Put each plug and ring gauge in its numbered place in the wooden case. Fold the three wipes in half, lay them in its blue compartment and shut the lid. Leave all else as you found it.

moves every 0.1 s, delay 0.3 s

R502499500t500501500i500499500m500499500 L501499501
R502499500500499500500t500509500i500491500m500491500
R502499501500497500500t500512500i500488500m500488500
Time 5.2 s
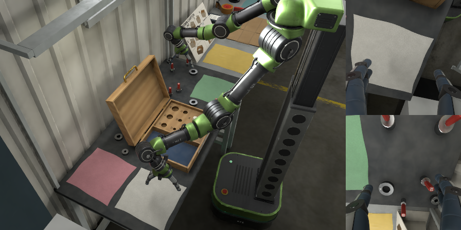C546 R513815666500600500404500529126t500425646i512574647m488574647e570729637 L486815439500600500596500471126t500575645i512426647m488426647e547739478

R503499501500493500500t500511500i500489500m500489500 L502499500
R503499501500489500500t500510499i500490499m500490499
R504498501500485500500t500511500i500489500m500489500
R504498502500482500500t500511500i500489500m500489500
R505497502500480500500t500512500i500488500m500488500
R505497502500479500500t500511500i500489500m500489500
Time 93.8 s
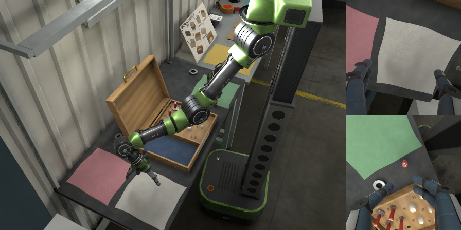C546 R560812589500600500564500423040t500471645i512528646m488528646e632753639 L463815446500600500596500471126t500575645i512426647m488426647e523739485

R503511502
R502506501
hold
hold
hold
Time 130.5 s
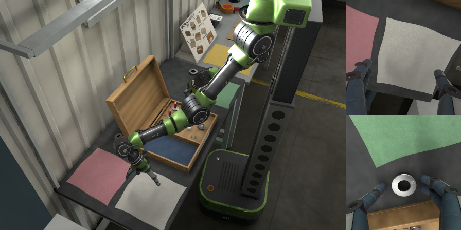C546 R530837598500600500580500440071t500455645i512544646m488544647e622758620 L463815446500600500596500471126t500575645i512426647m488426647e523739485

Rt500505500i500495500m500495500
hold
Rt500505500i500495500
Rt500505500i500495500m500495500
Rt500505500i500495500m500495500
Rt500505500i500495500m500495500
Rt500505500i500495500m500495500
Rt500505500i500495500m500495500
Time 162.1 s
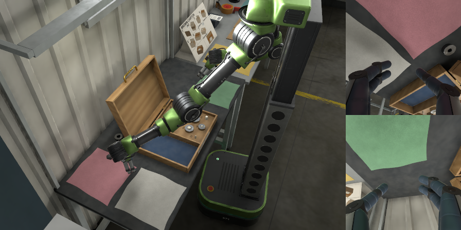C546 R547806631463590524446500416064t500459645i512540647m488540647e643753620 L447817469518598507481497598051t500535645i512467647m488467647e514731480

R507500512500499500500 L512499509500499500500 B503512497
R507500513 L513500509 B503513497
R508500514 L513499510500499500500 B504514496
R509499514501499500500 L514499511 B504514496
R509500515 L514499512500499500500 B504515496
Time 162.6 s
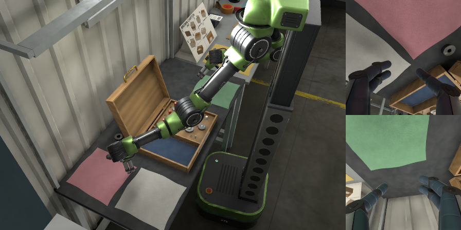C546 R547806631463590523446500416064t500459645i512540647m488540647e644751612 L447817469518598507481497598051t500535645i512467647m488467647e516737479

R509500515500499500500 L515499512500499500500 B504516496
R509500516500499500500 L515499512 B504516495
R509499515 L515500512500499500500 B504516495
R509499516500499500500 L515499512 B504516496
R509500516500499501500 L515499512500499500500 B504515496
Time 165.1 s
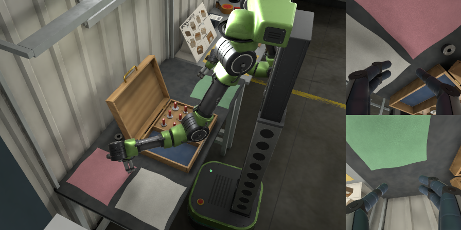C546 R547806631463590524447500415064t500459645i512540647m488540647e634747564 L447817469518598507482497598051t500535645i512467647m488467647e522753472

R478504522496502495500
R470505529494503493500
R465506533493503491500
R461507536493503491500
R461507536493503491500
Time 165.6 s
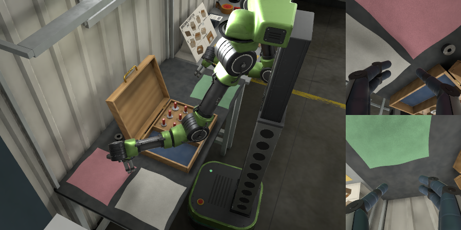C546 R540807638468593520445499417064t500459645i512540647m488540647e622753568 L447817469518598507481497598051t500535645i512467647m488467647e522753472

R464505534493503491500
R469504530494503492500
R476502523496502494500
R484501516497502496500
R492500508
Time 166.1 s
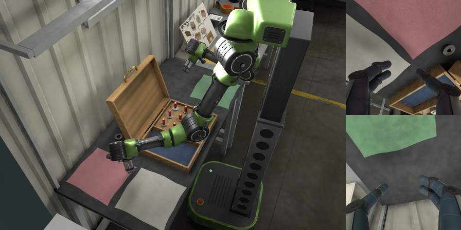C546 R525810651480597512441498419064t500459645i512540647m488540647e601759580 L447817469518598507482497598051t500535645i512467647m488467647e523753472

hold
R500500501500500500500
hold
hold
hold
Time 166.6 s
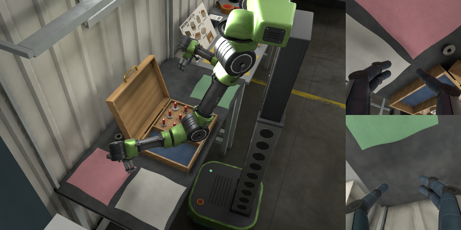C546 R520811656485598509440498420064t500459645i512540647m488540647e589759588 L447817469518598507482497598051t500535645i512467647m488467647e523753472

hold
R502500501 L502499501 B500501500
B500502499
R503499502 L504499502 B501503499
R502499503 L504499502 B501504499
R502499504 L505500503 B501505499
R503500505500499500500 L505500504 B501506499
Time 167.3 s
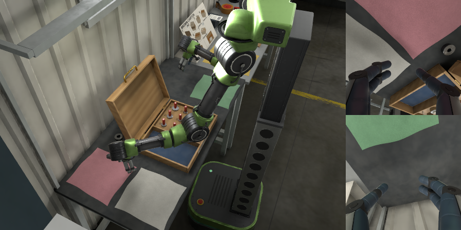C546 R520811656485598509440498420064t500459645i512540647m488540647e589759588 L447817469518598507482497598051t500535645i512467647m488467647e523754472

R504500505 L506500505500499500500 B502506498
R504500506 L507499506 B502507498
R504500507 L508499506 B502509498
R505499508 L509499507 B502510498
R505499508500499500500 L509500507 B502510497
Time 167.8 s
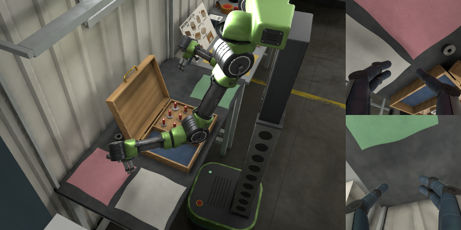C546 R520811656485598509440498420064t500459645i512540647m488540647e587759586 L447817469518598507482497598051t500535645i512467647m488467647e523754471

R506499509 L510499507500499500500 B502510497
R506499511 L511499508 B503511497
R507500512 L512499509 B503512497
R506500512500499500500 L511500510500499500500 B503513497
R506500511 L512500510 B503514496
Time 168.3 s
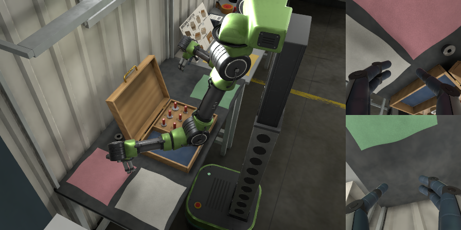C546 R520811655485598509440498420064t500459645i512540647m488540647e584759581 L447817469518598506482497598051t500535645i512467647m488467647e524756468

R507499512 L513500510 B503514496
R507499512501499500500 L513499510500499500500 B503514496
R507499513 L514499510 B503515496
R507499514500499500500 L514499511 B504516496
R507499514500499500500 L514500511501499500500 B504516496
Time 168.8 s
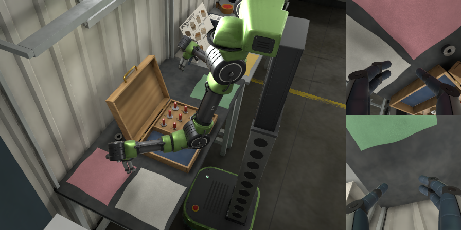C546 R520811655485599509439498420064t500459645i512540647m488540647e580759576 L446817469518598506482497598051t500535645i512467647m488467647e524757465

R508499514500499500500 L514500512 B503516496
R508500514 L515500512500499500500 B503516496
R509499515500499500500 L516499512500499500500 B504516496
R509499515 L516499512500498500500 B504517496
R508499516500499500500 L514500513 B504517496
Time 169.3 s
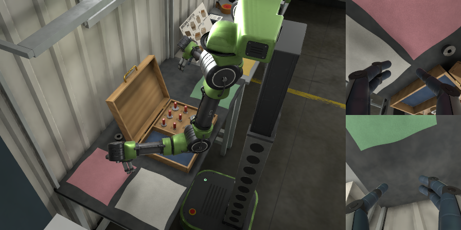C546 R520811655485599509439498420064t500459645i512540647m488540647e574759571 L446817468518598506482497598051t500535645i512467647m488467647e525759460

R507499515501499500500 L514500512 B504517495
R508500514501498500500 L514500512500499500500 B504516495
R508500514 L515499512 B504516496
R508499515 L516499512500499500500 B503516496
R508499515500499500500 L515499512 B503517496
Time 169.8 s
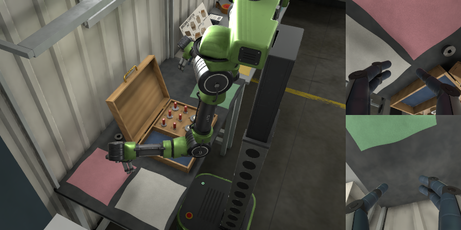C546 R520811655485599509439498421064t500459645i512540647m488540647e570759567 L446817468518598506482497598051t500535645i512467647m488467647e525759455

R508499514 L515500511501499500500 B504516496
R508499513500499500500 L514500511 B504515496
R507499513 L513500511500498500500 B503515496
R507499514500499500500 L513499511 B503515496
R507499513 L514499510 B503514496
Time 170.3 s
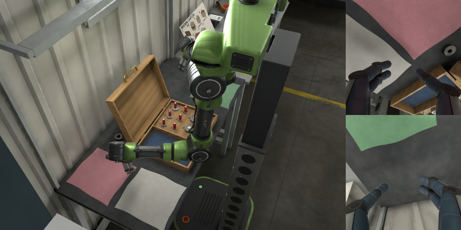C546 R520811655485598509440498420064t500459645i512540647m488540647e564758563 L446817468518598506482497598051t500535645i512467647m488467647e525759449

R507500512500499500500 L513500509 B503514496
R507500512 L513500509501499500500 B503513497
R506499511 L512500509 B503513497
R506499511501499500500 L511499509 B503512497
R505499509 L510499508500499500500 B503511497
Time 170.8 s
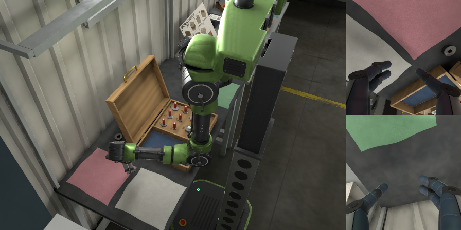C546 R520811655485599509439498421064t500459645i512540647m488540647e559757560 L446817468518598506482497598051t500535645i512467647m488467647e525759443

R505499509 L510500507 B502510497
R505499509500499500500 L510500507 B502510497
R505499508 L509499506 B502509498
R505499506 L508499505 B502508498
R504500506 L507500505 B502507498
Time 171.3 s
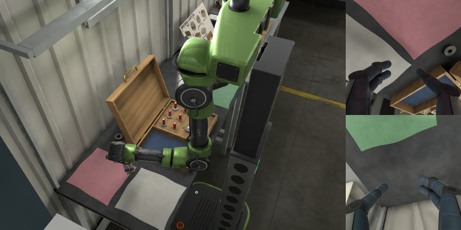C546 R520811655485598509439499421064t500459645i512540647m488540647e556757558 L446817468519598506482497598051t500535645i512467647m488467647e525759438

R504500505 L506500504500499500500 B502506498
R503499504 L505500504 B501505499
R503499503 L504499503 B501504499
R503499503 L504499502 B501503499
B500502499
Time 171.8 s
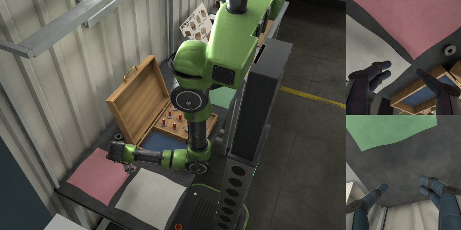C546 R520811655485599509439499421064t500459645i512540647m488540647e553756557 L446817468519598506482497598051t500535645i512467647m488467647e525759434

L502500500 B500502500
R501499500 L502500500
hold
hold
L498500503500499500500
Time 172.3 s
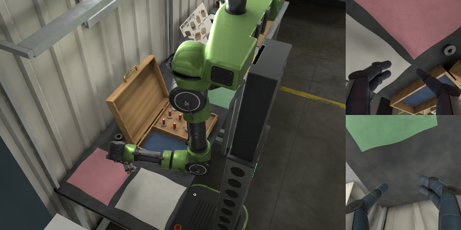C546 R520811655485599509439498421064t500459645i512540647m488540647e552756556 L447817468518598506482497598051t500535645i512467647m488467647e524759433

L496500508500497500500
L490502517500495500500
L485503525500492500500
L480504534500489499500
L478504540500488499500
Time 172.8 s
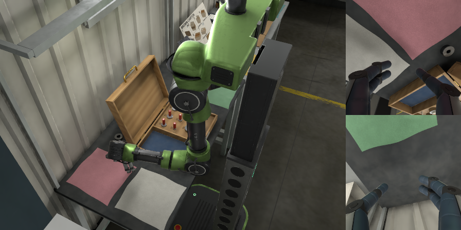C546 R520811655485599509439499421064t500459645i512540647m488540647e552756556 L446817470518598506480497598051t500535645i512467647m488467647e524759432

L475504544500487499500
L475505544500486500500
L478506541500487500500
L482508537500489500500
L489512530501492500500
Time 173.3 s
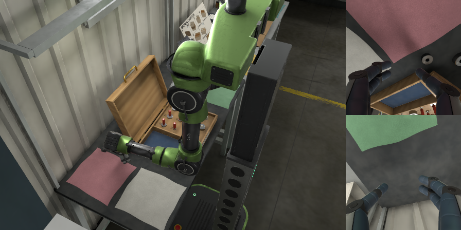C546 R520811655486599509439499421064t500459645i512540647m488540647e552756556 L437819486519598508465499594051t500535645i512467647m488467647e514759434

L494515523501494500500
L500516516
L504516510
L504513505
L503509503
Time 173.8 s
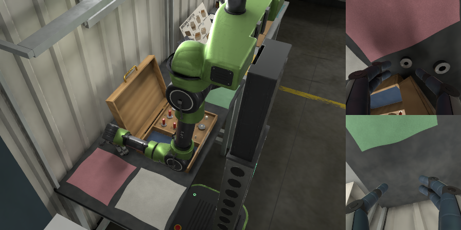C546 R520811655486599509439499421064t500459645i512540647m488540647e552756556 L431825501519598511452499588051t500535645i512467647m488467647e505759438

L502505501
hold
hold
hold
hold
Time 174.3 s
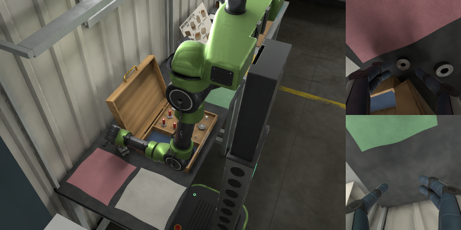C546 R520811655485599509439499421064t500459645i512540647m488540647e552756556 L432829502518598511452499588051t500535645i512467647m488467647e504759439

hold
hold
L501499498
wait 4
L501500499
L501502499
L501504500499500500500
L502505500
L502506500
L502506499
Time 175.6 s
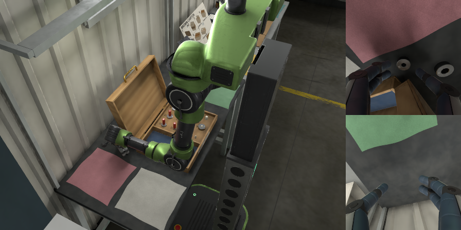C546 R520811655485599509439499421064t500459645i512540647m488540647e552756556 L432829502518598511452499588051t500535645i512467647m488467647e505759439

L502506500
L501506500
L501507500499500500500
L502507500
L502507500
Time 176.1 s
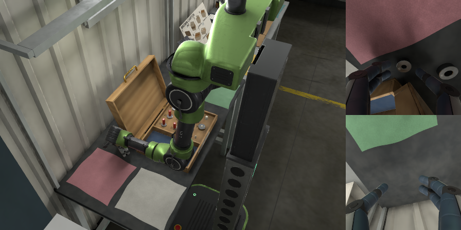C546 R520811655485599509439499421064t500459645i512540647m488540647e552756556 L432832502518598510452500588051t500535645i512467647m488467647e504759439

L502506500
L502506500
L502505499
L502504499
L501502499
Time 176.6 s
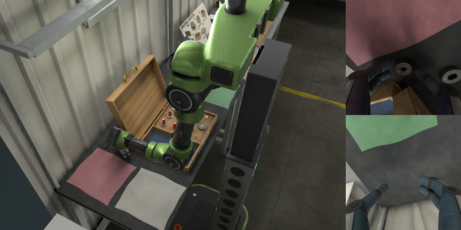C546 R520811655485599509439499421064t500459645i512540647m488540647e552756556 L433835503518598509452501588051t500535645i512467647m488467647e503759439

hold
hold
Lt500496500i500505500m500505500
Lt500495500
Li500505500m500505500
Lt500495500i500506500m500506500
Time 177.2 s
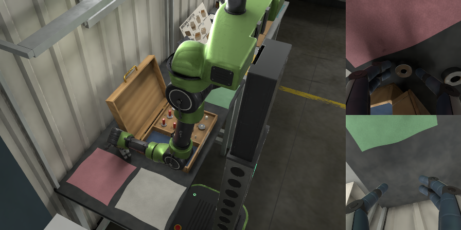C546 R520811655485599509439499421064t500459645i512540647m488540647e552756556 L433836503518598509452501588051t500535645i512467647m488467647e503759440

Lt500495500i500506500m500506500
Lt500495500i500506500m500506500
Lt500495500i500506500m500506500
Lt500501500i500506500m500506500
Lt500501500i500506500m500506500
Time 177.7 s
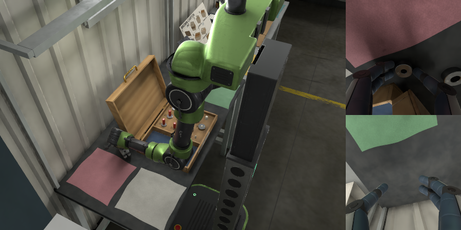C546 R520811655485599509439499421064t500459645i512540647m488540647e552756556 L433836503518598509452501588037t500528645i512474647m488474647e503759440

Lt500496499i500503499m500503499
Lt500489497i500504498m500505498
Lt500484495i500507497m500507497
Li500509497m500509497
Li500510497m500510497
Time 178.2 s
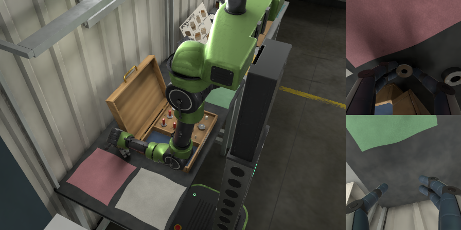C546 R520811655485598509439499421064t500459645i512540647m488540647e552756556 L433836503518598509452501588030t500527646i512480647m488479647e503759440

hold
Lt500488497
hold
hold
hold
L500498499
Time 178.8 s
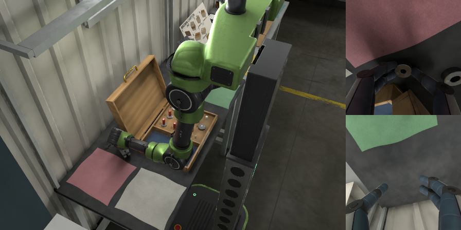C546 R520811655485598509439499421064t500459645i512540647m488540647e552756556 L433836503518598509452501588028t500524645i512479647m488478647e503759440

L500496498
L500493497
L500490494
L500486491
L499481486499500500500
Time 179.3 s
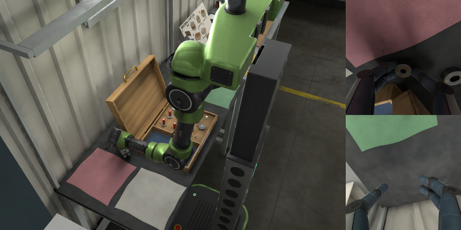C546 R520811655485599509439499421064t500459645i512540647m488540647e552756556 L433836503518598509452501588028t500524645i512479647m488478647e503759440

L500478482
L505477478500502500500
L513477477500504499500
L524480477500508499500m500511496
L535483478500511500500
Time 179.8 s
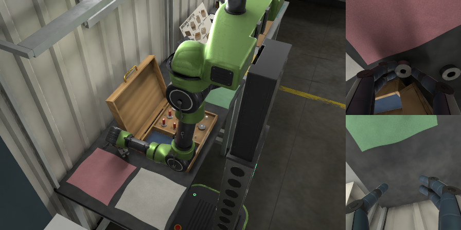C546 R520811655485599509439499421064t500459645i512540647m488540647e552756556 L433829498518598509452501588028t500524645i512479647m488478647e506759438

L545486479500514500500
L551488481500516500500
L553490482500518499500
L552491484500518499500
L547492489500519499500
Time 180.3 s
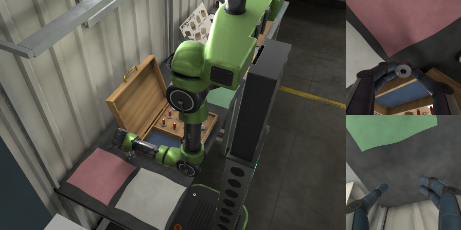C546 R520811655485599509439499421064t500459645i512540647m488540647e552756556 L445822489519598506464501593028t500524645i512479647m488479647e517759432

L542494495500520499500
L536496503500521499500
L531498509500521499500
L528499513500522500500
L526499514500522500500
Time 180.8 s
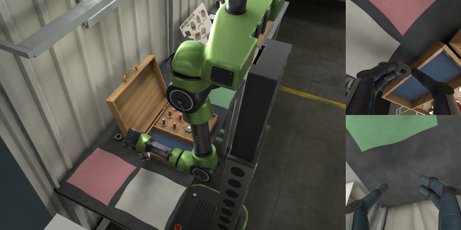C546 R520811655485598509439499421064t500459645i512540647m488540647e552756556 L466818484520598500491501600028t500524645i512479647m488479647e530757424

L526499515501522499500
L526499515501522499500
L526499516501522499500
L525499516500522499500
L525499516500522499500
